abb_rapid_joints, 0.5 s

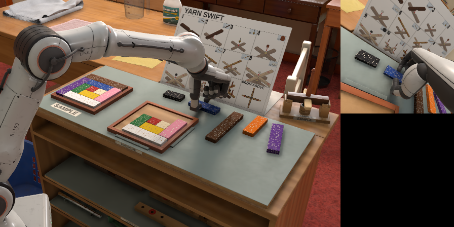R joints -21 26 82 7 42 -39, 722 322 879, 2 2 -100, 79 61 3, 15, tips 24 39 155, 25 90 157, 9 62 95, -14 57 85, -30 58 77. Torso joints 332. Base. Camera 287 -770 1563, 24 82 -52, 96 -27 1
MoveAbsJ [-20.7,25.6,81.7,7.4,42.0,-39.0], vmax, fine, tool0;
g_MoveTo 14.9;
Set_thumb [24.2,39.4,154.9];
Set_index [24.6,89.6,157.1];
Set_middle [9.2,61.6,95.0];
Set_ring [-13.6,57.4,85.1];
Set_little [-30.4,57.8,76.6];
Set_torso [332.2];
Set_base [0.0,0.0,0.0];

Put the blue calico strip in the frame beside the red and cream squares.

MoveAbsJ [-21.3,15.0,90.3,6.3,44.1,-39.0], vmax, fine, tool0;
g_MoveTo 0.1;
Set_thumb [25.2,48.3,151.9];
Set_index [25.7,82.2,154.2];
Set_middle [9.2,63.6,89.5];
Set_ring [-14.4,59.5,80.0];
Set_little [-30.4,58.8,73.7];
Set_base [0.0,-0.1,0.0];
